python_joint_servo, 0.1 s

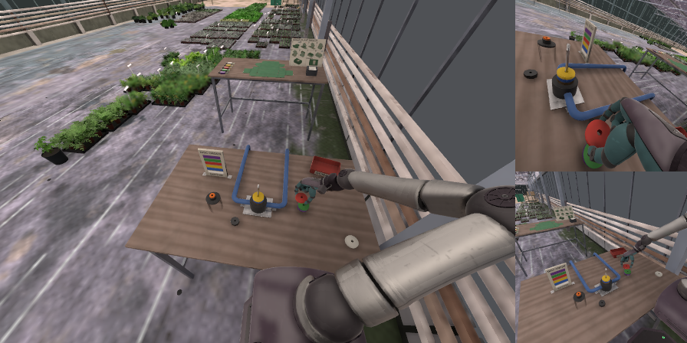R joints 63 54 56 111 -6 27 -54, 474 -9 100, -18 21 -96, 76 65 0, 31, tips 15 15 124, 15 77 125, 7 45 63, -10 43 56, -22 42 51. Torso joints 744. Base. Camera 20 159 778, 66 5 -75, 8 -100 0
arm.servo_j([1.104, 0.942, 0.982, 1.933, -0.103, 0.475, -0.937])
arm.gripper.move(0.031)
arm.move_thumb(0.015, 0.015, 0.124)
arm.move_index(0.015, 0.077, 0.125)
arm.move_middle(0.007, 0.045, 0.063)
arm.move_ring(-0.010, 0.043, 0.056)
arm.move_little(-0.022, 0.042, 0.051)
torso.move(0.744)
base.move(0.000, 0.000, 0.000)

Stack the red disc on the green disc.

arm.servo_j([1.121, 1.024, 0.912, 1.925, -0.126, 0.392, -0.962])
arm.gripper.move(0.015)
arm.move_thumb(0.016, 0.033, 0.121)
arm.move_index(0.017, 0.059, 0.122)
arm.move_ring(-0.010, 0.044, 0.055)
arm.move_little(-0.021, 0.042, 0.051)
